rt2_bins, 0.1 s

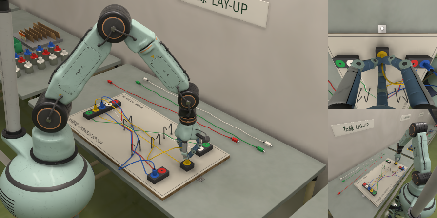R 337 -299 62, 0 -1 -100, -86 51 -1, 1, tips 0 -9 145, 8 3 144, -8 3 144. Base. Camera -582 -1177 1044, 57 63 -52, 73 -68 -1

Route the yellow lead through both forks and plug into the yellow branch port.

0 128 128 128 128 128 128 243 128 123 129 133 131 130 123 131 130 128 128 128
